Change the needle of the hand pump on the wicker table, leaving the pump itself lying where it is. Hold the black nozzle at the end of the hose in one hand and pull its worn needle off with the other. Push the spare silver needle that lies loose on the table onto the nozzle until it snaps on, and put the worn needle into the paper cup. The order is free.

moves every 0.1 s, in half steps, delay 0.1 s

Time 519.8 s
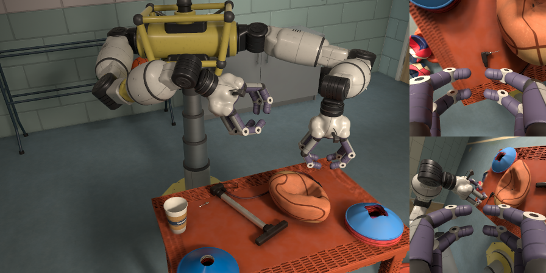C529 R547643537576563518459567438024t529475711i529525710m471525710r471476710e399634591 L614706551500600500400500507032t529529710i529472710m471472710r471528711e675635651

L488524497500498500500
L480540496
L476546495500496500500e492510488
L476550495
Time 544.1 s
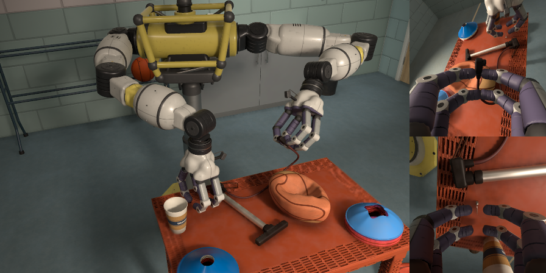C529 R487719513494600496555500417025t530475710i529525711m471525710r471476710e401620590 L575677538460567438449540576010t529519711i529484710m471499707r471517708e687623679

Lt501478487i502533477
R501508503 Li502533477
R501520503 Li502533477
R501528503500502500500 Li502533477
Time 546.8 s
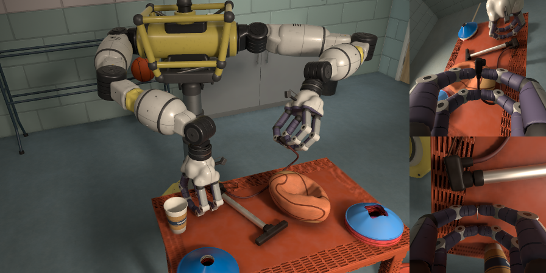C529 R488726513495600496554500416002t530486709i529513709m471511710r471490710e401624590 L575677538460567438449540576010t530519711i529484710m471499707r471517708e687623680

R507446505 Li503533477
R510430508t500504498i500495497m500494497r500506497 Li503533476
R513422512 Li503533476
R511436511i500494497m500492497r500507497 Li503533476
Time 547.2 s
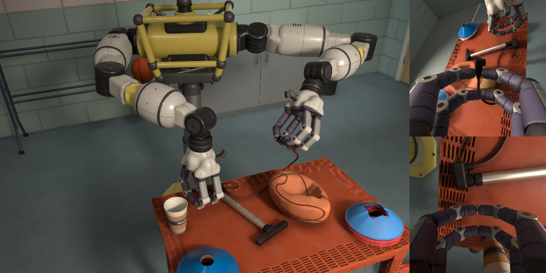C529 R489716514495600495554499416001t530486710i529512710m471511710r471490710e400618590 L575677538459567438449540576010t530519711i529484710m471499707r471517708e687623680

R509454506t500505497i500493496m500492496r500508496e508468501 Li503533477e500500500
R503478503i500492496m500491496r500509496 Li503533476
Rt500506497m500491495r500510495 Li503533476
Ri500491495m500490495 Li503533476
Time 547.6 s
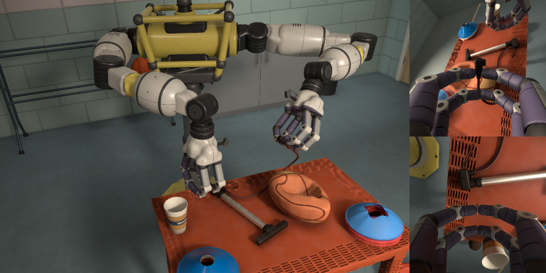C529 R490706516494600495555499416000t530486710i529512710m471510710r471490710e401612590 L575677538459567438449540576010t530519711i529484710m471499707r471517708e687623680

Rt500507496i500490494m500489494r500511494 Li503533476
Li503533476
R505492504503502499500i500488493m500488493r500512493 Li503533476
R510482506505508498500t500508496i500487493m500487493r500513493 Li503533476
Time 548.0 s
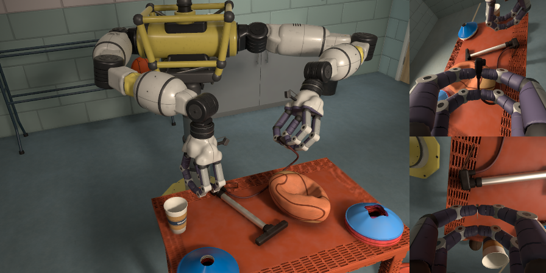C529 R490706516494600496554500416000t530487710i529513710m471510710r471490710e401612590 L575677538460567438449540576010t530519711i529484710m471499707r471517708e687623680

R518462514509516493500 Li503533476
R526446521513522490500t500509495i500486492m500486492r500514492 Li503533476
R533434526516526487500 Li503533476
R536432528519530486500t500510494i500485491m500485491r500515491 Li503533476
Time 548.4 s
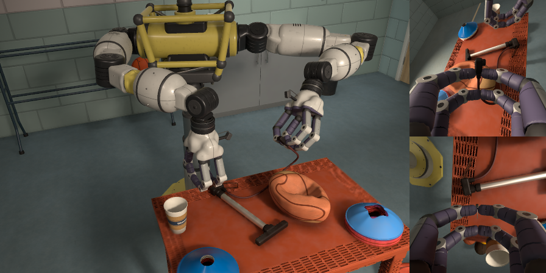C529 R494699519499600502546502411000t530487710i529513710m471510710r471490710e402610590 L575677538459567438449540576010t530519711i529484710m471499707r471517708e687623680

R538436528520532487500 Li503533476
R538442528521532485500i500483490m500483490r500517490 Li503533476
R541452532521530485500t500511493 Li503533476
R540460529519530484500i500482489m500482490r500518490 Li503533476
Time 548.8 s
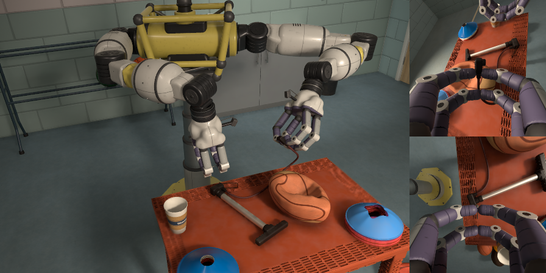C529 R502685525510598514526511404000t530487710i529513710m471510710r471491710e404607591 L575677538460567438449540576010t530519711i529484710m471499707r471517708e687623680

R540468529519530486500 Li503533476
R541472527519532484500t500512492i500481488m500481489r500519489 Li503533476
R542474530519530484500 Li503533476
R540476529519530484500t500513492i500479487m500480488r500520488 Li503533476
